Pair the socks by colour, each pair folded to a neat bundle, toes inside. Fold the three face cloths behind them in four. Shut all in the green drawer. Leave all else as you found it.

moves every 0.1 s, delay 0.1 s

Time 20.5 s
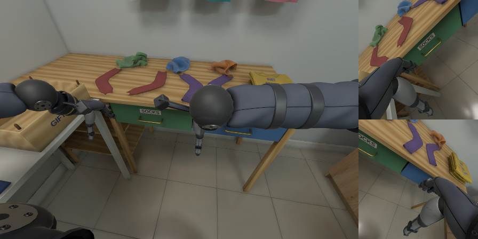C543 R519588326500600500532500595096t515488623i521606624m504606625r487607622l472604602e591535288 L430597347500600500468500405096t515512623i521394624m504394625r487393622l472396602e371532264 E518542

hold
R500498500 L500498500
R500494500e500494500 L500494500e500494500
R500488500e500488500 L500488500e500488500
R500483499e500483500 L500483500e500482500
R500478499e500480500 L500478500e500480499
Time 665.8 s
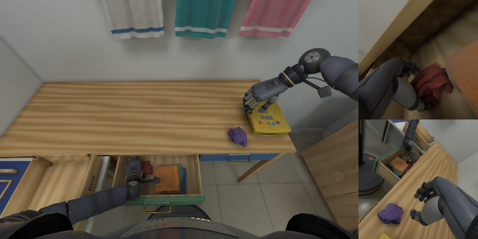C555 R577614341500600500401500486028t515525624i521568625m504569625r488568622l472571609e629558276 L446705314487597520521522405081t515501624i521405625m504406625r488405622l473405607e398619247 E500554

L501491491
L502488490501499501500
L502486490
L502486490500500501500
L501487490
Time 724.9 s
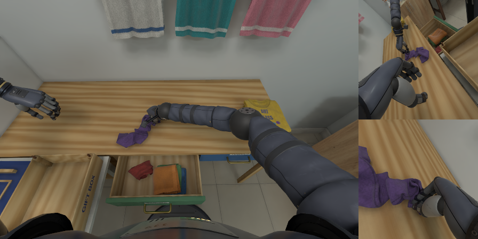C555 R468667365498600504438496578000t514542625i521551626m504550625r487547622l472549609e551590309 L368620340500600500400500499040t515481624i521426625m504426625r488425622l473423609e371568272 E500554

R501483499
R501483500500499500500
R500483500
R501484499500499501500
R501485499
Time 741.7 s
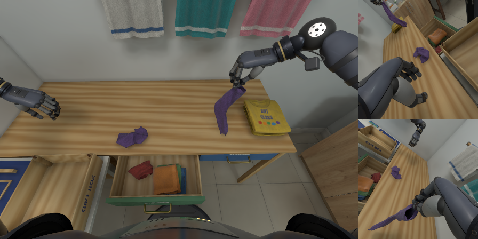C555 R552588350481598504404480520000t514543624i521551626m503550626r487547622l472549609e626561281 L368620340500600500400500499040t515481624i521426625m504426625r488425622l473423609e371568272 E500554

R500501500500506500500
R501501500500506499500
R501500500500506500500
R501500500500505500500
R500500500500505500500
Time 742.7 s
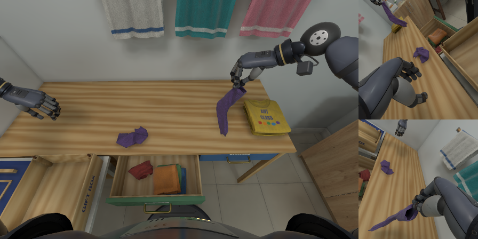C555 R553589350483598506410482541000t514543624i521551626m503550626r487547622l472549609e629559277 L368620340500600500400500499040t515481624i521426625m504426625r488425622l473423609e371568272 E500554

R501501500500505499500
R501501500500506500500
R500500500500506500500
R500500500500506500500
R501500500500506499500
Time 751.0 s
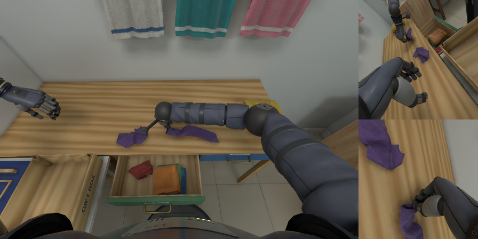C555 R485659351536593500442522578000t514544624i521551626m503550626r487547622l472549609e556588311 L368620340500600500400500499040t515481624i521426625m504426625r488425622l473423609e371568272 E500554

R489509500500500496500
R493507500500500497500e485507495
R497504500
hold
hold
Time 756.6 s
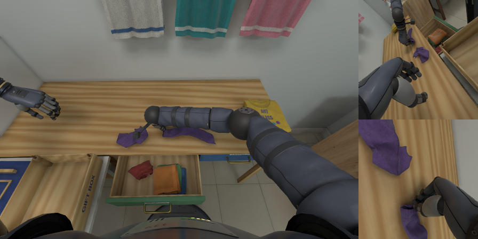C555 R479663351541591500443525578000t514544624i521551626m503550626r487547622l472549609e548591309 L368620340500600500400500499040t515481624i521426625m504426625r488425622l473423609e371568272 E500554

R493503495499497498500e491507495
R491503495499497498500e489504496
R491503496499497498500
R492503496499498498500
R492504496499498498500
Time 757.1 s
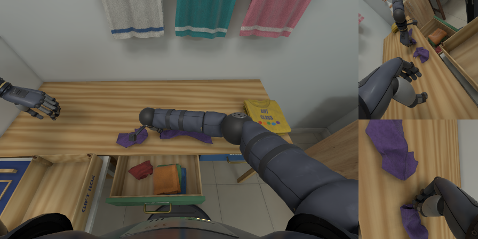C555 R475665349544590500440529575000t514544624i521551626m503550626r487547622l472549609e543593307 L368620340500600500400500499040t515481624i521426625m504426625r488425622l473423609e371568272 E500554

R493504497499498498500
R494504497499498498500
R496503498499498499500
R497503498
hold
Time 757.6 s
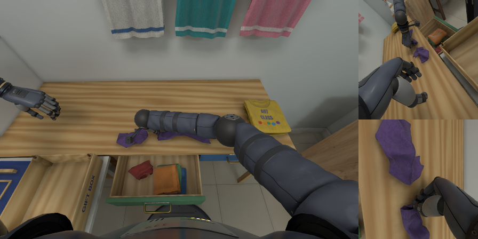C555 R473666348547588500438532572000t514544624i521551626m503550626r487547622l472549609e539593305 L368620340500600500400500499040t515481624i521426625m504426625r488425622l473423609e371568272 E500554

R500500500500500499500
hold
hold
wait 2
Rt505527486i498483492m501492495r500501500
Rt503515493i499492497m501499498r500506500l499505500
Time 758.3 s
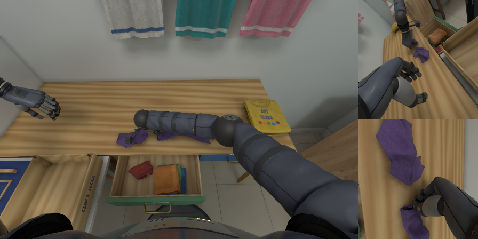C555 R472667348547588500439533572000t514544624i521551626m503550626r487547622l472549609e538593305 L368620340500600500400500499040t515481624i521426625m504426625r488425622l473423609e371568272 E500554

R499499500t501496499i499506499m501510500r499516502l498513501
R498499500t500484501i498513500m501513500r500517500l499517501
R498499500t501481502i499514500m500512500l500511500
R499499500i499510500m500508500l501505499
R499499501t500495500i500503499m500503500l501503499
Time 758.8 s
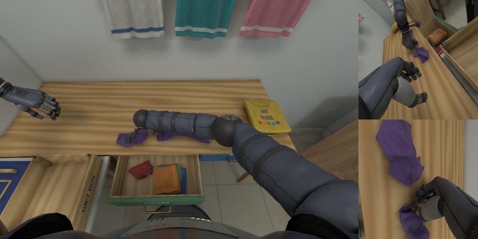C555 R472666348547588500439533572019t515530624i521565626m504564625r487565622l471565610e537593305 L368620340500600500400500499040t515481624i521426625m504426625r488425622l473423609e371568272 E500554

R498499501
R498499500500500501500t500501500i500499500
R499499500
R500499500
hold
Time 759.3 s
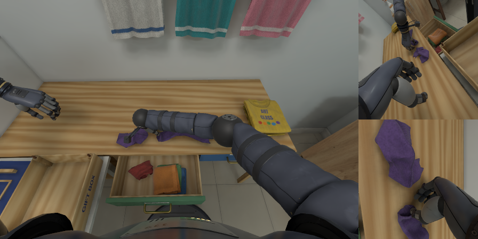C555 R471666348547588500439532572022t515528624i521565625m504566625r487565622l472568609e537593305 L368620340500600500400500499040t515481624i521426625m504426625r488425622l473423609e371568272 E500554

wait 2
R498497500
R496495500
R493492501500499500500
R492490501
R492488501
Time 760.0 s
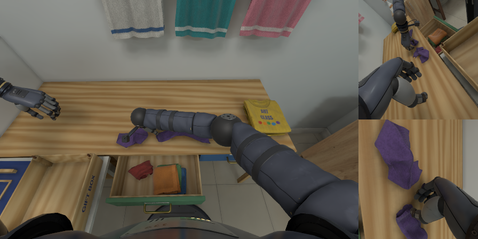C555 R469663348547588501438532571022t515528624i521565625m504566625r487565622l472568609e535591305 L368620340500600500400500499040t515481624i521426625m504426625r488425622l473423609e371568272 E500554

R493488500499500501500
R494487501499499502500
R496487501500499502500
R498486501500499503500
R498486500499499504500
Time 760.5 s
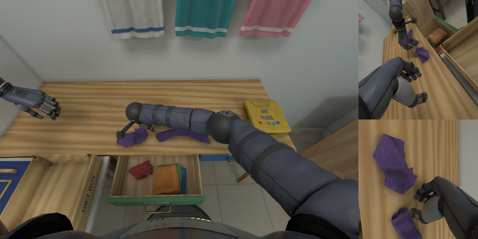C555 R465657349544590501436531571022t515528624i521565625m504566625r487565622l472568609e535589307 L368620340500600500400500499040t515481624i521426625m504426625r488425622l473423609e371568272 E500554

R499487501499499504500
R500489501499499504500
R500491501499499503500
R500494500500499502500
R500497500
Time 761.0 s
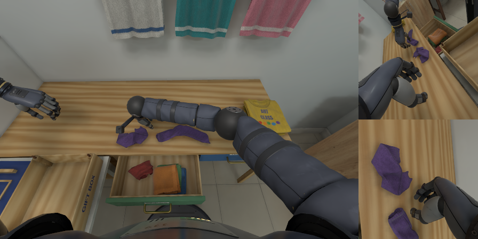C555 R464651349538592500433528569022t515528624i521565625m504566625r487565622l472568609e539588308 L368620340500600500400500499040t515481624i521426625m504426625r488425622l473423609e371568272 E500554

R500499500
hold
hold
R498500501500501502500t500496500i500504500m500503500r500504500l500504500
R496500502500502503500
R495501503499503505500m500503500
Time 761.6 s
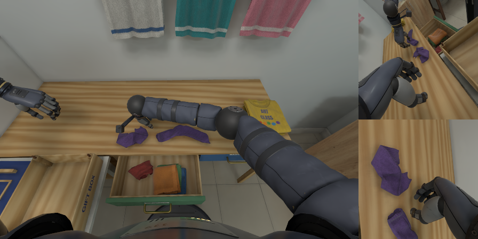C555 R464650349536593500433526569025t515527624i521567625m504567625r487568622l472570609e539588308 L368620340500600500400500499040t515481624i521426625m504426625r488425622l473423609e371568272 E500554

R493501503499504506500e499500500
R492501504500505506500
R492500504500504506500
R492501503500504507500
R492501504500504507500
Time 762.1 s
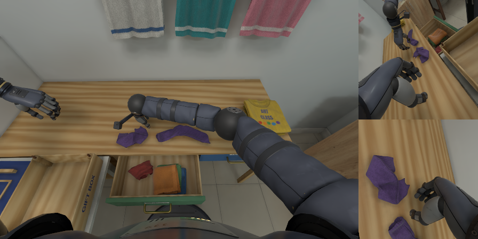C555 R459651351526596497436520574029t515525624i521569625m504569625r487569622l472572609e538589308 L368620340500600500400500499040t515481624i521426625m504426625r488425622l473423609e371568272 E500554

R492501504500504507500
R492500504500504506500
R492501503500504506500
R492501503500504507500e498499501
R491501504500505507500e498496502
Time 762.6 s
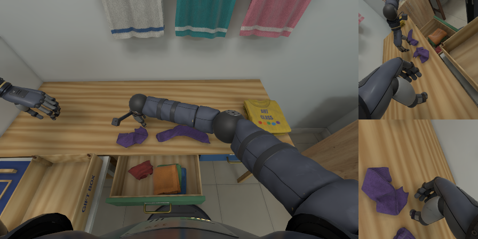C555 R455652353514599495439513579029t515525624i521569625m504569625r487569622l472572609e537590307 L368620340500600500400500499040t515481624i521426625m504426625r488425622l473423609e371568272 E500554

R492502505500505506500e496496501
R490505504500505506500
R490508505501505505500
R490511505501505504500
R490512504502504502500
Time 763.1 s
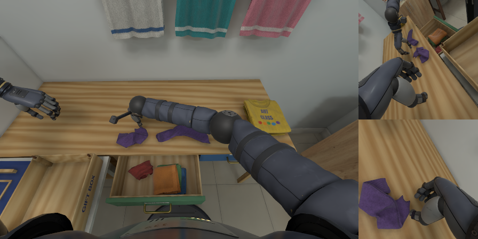C555 R449655356504600495446506584029t515525624i521569625m504569625r487569622l472572609e533590305 L368620340500600500400500499040t515481624i521426625m504426625r488425622l473423609e371568272 E500554

R493510503502503501500
R495508502501502501500
hold
R499501501501501500500
hold
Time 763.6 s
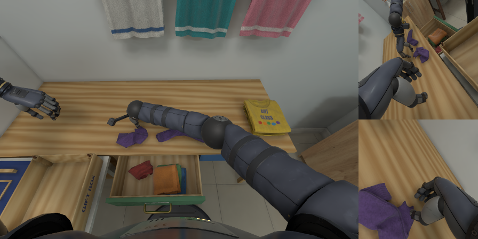C555 R446659357501600496449504586029t515525624i521569625m504569625r487569622l472572609e528591303 L368620340500600500400500499040t515481624i521426625m504426625r488425622l473423609e371568272 E500554

R500500500500500500500
hold
R501500500
hold
R501503500
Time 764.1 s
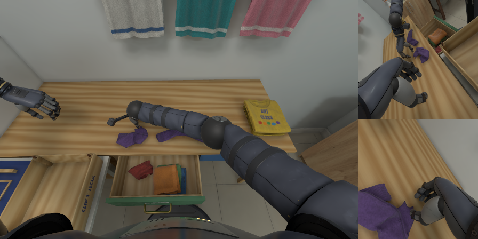C555 R446659357502600497450504586029t515525624i521569625m504569625r487569622l472572609e528591303 L368620340500600500400500499040t515481624i521426625m504426625r488425622l473423609e371568272 E500554

R500506500
R500507500
hold
hold
hold
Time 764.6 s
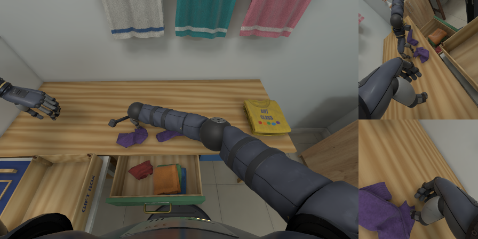C555 R446661357502600497450504586029t515525624i521569625m504569625r487569622l472572609e528592302 L368620340500600500400500499040t515481624i521426625m504426625r488425622l473423609e371568272 E500554

R500501499
R500502499e500497502
R500503500
R500502501e499495502
R500502500
Re500496502
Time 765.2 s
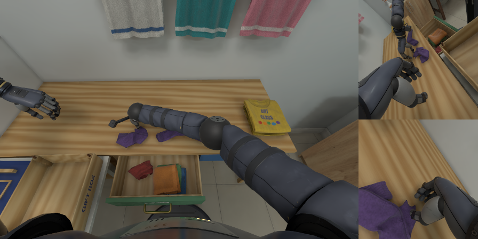C555 R446662357502600497450504586029t515525624i521569625m504569625r487569622l472572609e527590303 L368620340500600500400500499040t515481624i521426625m504426625r488425622l473423609e371568272 E500554

R501502499
R500503500
R500503500
hold
hold
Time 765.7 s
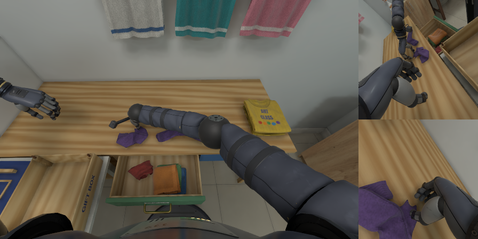C555 R446663357502600497450504586029t515525624i521569625m504569625r487569622l472572609e527590303 L368620340500600500400500499040t515481624i521426625m504426625r488425622l473423609e371568272 E500554

Rt500505500i500496500m500496500r500495500l500496500
R502500498i500495500m500495500l500495500
R502500497t500505500i500495500m500495500r500495500l500495500
R502500497t500504500i500495500m500495500r500495500l501494500
R501500497t500504500i500495500m500495500r500495500l501494500
R502500497t500504500i500495500m500495500r500494500l500494500
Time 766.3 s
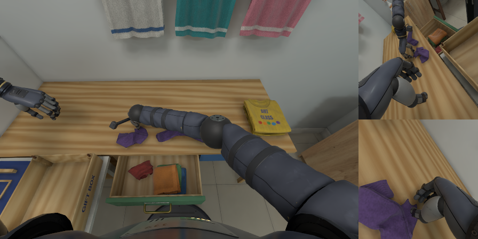C555 R446663356501600497450504586016t515531624i521562626m504563625r487562622l472564609e528591303 L368620340500600500400500499040t515481624i521426625m504426625r488425622l473423609e371568272 E500554

R502500497t500504500i500494500m500495500r500494500l500495500
R502500497t500504500i500494500m500495500r500494500l500495500
R502500497t499504500i500494500m500495500r500494500l500494500
R502500498t499504500i500494500m500495500r500495500l500495500
R501500498t500505500m500495500
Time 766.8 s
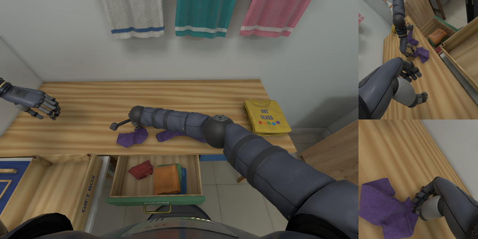C555 R447663355502600497450504586002t515537624i521554626m504555626r487553622l472555609e530591304 L368620340500600500400500499040t515481624i521426625m504426625r488425622l473423609e371568272 E500554

R501502499t500505500
R501503499t500503499i500497499m500499499
R500503500t501511496i500493497m500497498
R500502500t502513495i499492497m500496498
Rt501505499i499497499m500498500
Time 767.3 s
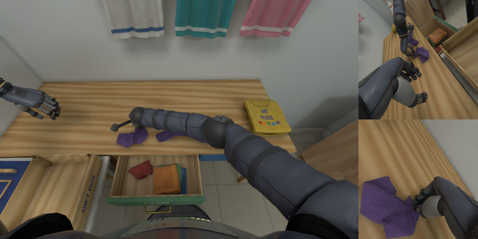C555 R448664355502600497450504586000t515542624i521550626m504550624r487551622l472553609e530592303 L368620340500600500400500499040t515481624i521426625m504426625r488425622l473423609e371568272 E500554

Rt501503499
hold
Rt501503499i500497499m500500499
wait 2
R500496499501500500500m500499500
R500491499502500501500
R500487499502499502500
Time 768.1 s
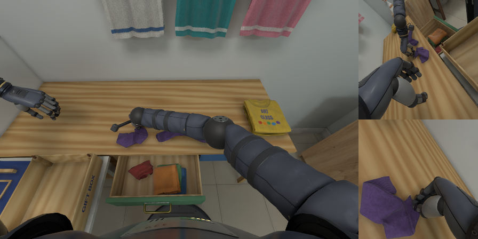C555 R447663354501600498450503586000t514541624i521551626m504550625r487551622l472553609e531592304 L368620340500600500400500499040t515481624i521426625m504426625r488425622l473423609e371568272 E500554

R501485499502499501500
R500484498503499501500
R500484498503499502500
R500485499502499502500
R500486499502499501500
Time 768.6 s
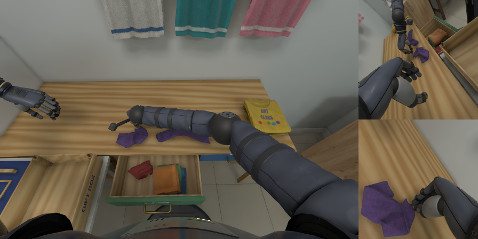C555 R447655354498600503448497585000t514541624i521551626m504550625r487551622l472553609e537590307 L368620340500600500400500499040t515481624i521426625m504426625r488425622l473423609e371568272 E500554

R500489499502499501500
R500492499
R500496499
hold
hold
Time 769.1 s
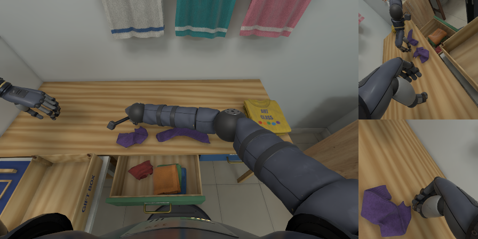C555 R447651353497600505447495585000t514541624i521551626m504550625r487551622l472553609e538589307 L368620340500600500400500499040t515481624i521426625m504426625r488425622l473423609e371568272 E500554

R500499501
R499498502499500499500t501498500i501504501m500505501r500505500l499504500
R499497503498500499500t500489500i501512500m500510500r500514501l499511500
R499496503498500499500t500484500i500514499m500518500r500517500l500516500
R498496504498501499500t500486500i499514500
R498496504498501499500i499509499m500509500r500507499l501508500
